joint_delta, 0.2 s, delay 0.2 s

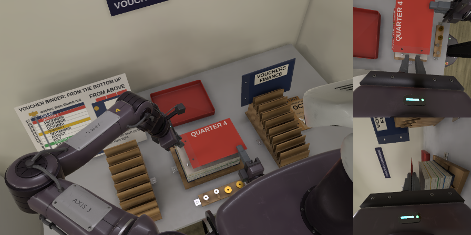R joints -20 16 -48 91 53 19 -73, 422 -103 113, 100 0 0, 0 0 -100, 1. L joints 91 44 -108 100 -53 11 -123, 485 101 201, 0 -40 -91, -100 0 0, 16. Torso joints 831. Base. Camera 6 198 1034, 56 -12 -82, -33 -94 -9

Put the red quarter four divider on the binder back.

R503493495496503501487499 L494486509482505514508500 B500500500
